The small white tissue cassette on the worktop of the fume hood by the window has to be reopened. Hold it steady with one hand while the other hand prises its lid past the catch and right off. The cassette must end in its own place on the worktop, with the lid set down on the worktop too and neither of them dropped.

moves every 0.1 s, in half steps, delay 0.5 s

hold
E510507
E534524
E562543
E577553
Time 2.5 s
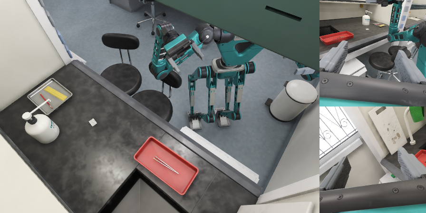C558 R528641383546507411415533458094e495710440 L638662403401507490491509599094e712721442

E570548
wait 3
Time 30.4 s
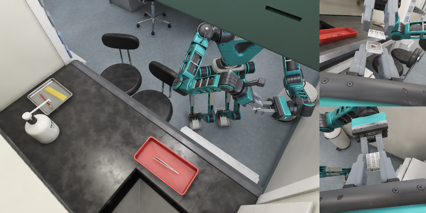C558 R603681365577564497497500400027e525699403 L603692365400500502502500600027e683723426

R398512498501534502500
R395516498502536499500
R392518497502536499500 L500500500500496500500
R392518497501536502500 L500500500500490500500
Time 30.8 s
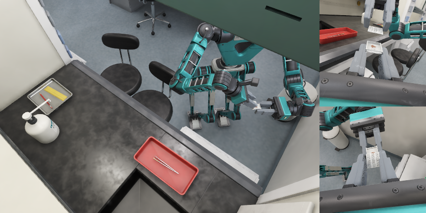C558 R593681365576564492489500401027e518699408 L603692365400500503503500600027e683723426

R392518497501536502500e445498575 L500500500500486500500
R392520497501536502500e453500577 L500502500500482500500
R391522496501536502500e462500576 L500502500500480500500
R391520496501536502500e473504568 L500500500500478500500
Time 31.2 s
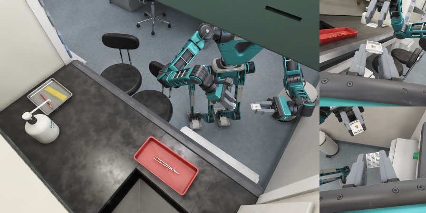C558 R570685365571564472463501407027e502702423 L603692365400500501501500600027e683724427

R391522496501538502500e486516558 L500500500501476502500
R391524496503538501500e495526547 L500502500501476502500
R391526498503536501500e504530538 L500500500500476500500
R390526497501536502500 L500500500500476500500
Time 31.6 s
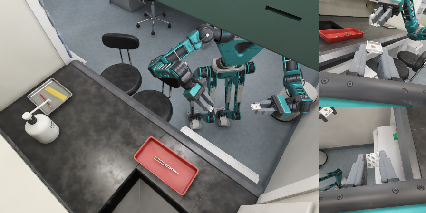C558 R543689364559565452436501423027e491702440 L604692365401500486486500599027e685727431

R390526497501538502500 L502500499500476500500
R390528497503538501500 L500502500502476499500
R390530497503538501500 L500500500503476501500
R388530498501538502500 L500500500501476502500
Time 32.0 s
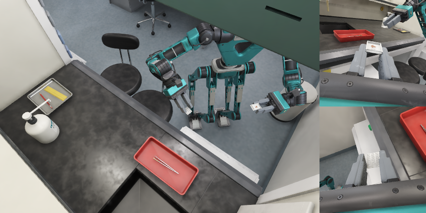C558 R522693364546566440420501441027e489706451 L603692365404500470470500596027e688731436

R389530499501538502500 L500500500500478500500
R391530498503538501500 L499500498500478500500
R391532498503538501500 L499500498500480500500
R391534498501538502500 L500500500500484500500
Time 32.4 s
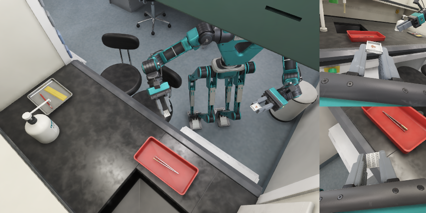C558 R498699363527566430406501465027e490711457 L604693365412500453453499588027e689733440

R391536498501538502500e503506498 L502500499500488500500
R393538499500538500500 L502500499500490500500
R396542499500538500500
R398544498501536502500
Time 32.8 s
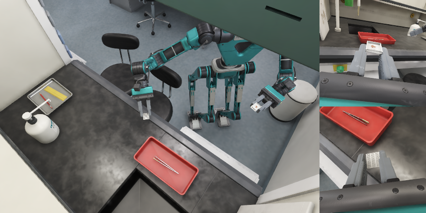C558 R474705363506567426400501493027e490712460 L603692365420500440440499580027e683738445

R411546499501526502500
R425548499500516500500
R447548499500508500500
R466546499
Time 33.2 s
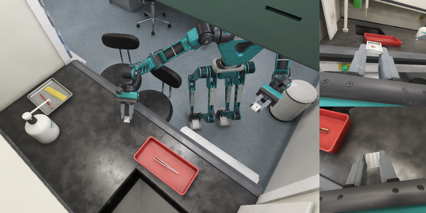C558 R450713363485567428402501521027e490711459 L604692365425500434434499575027e679740447

R483542499
R494532499
R499518498
hold
